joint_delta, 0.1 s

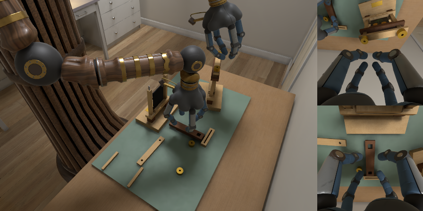R joints 28 21 -70 80 20 -88 4, 588 -43 81, 0 0 -100, 82 58 0, 63, tips 0 -42 179, 42 0 179, 0 41 179, -42 0 179. L joints 58 40 -93 111 27 -86 -3, 674 159 289, 39 -6 -92, -59 75 -29, 26, tips 0 23 178, 23 0 179, 0 -23 179, -23 0 179. Torso joints 652. Base. Camera 714 -577 720, -29 64 -72, 92 40 -2

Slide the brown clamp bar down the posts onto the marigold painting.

R497501501492500507499501t500500500i500500500m500500500r500500500 L500500500500500500500501t500501500i500500500m500500500r500500500 B500500500
